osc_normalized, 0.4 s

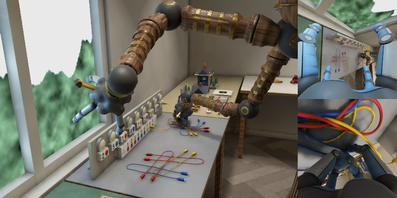R 712 -584 17, 33 -55 -77, 40 -66 64, 0, tips 0 17 153, 15 0 178, 0 -24 110, -14 -1 177. L 704 454 439, 61 -61 -51, 56 -13 82, 195, tips 0 110 179, 110 0 179, 0 -110 179, -110 0 179. Base. Camera 186 1275 747, 37 -88 -29, -93 -38 -3

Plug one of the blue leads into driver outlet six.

[0.003, 0.000, 0.115, 0.000, 0.000, 0.000, 1.00, 0.000, 0.000, 0.000, 0.000, 0.000, 0.000, 0.000, 0.000, 0.000, 0.000, 0.000, 0.000, 0.000, 0.000, 0.000, 0.000, 0.000, 0.000, -1.00, 0.000, 0.000, 0.000, 0.000, 0.000, 0.000, 0.000, 0.000, 0.000, 0.000, 0.000, 0.000, 0.000, 0.000, 0.000]
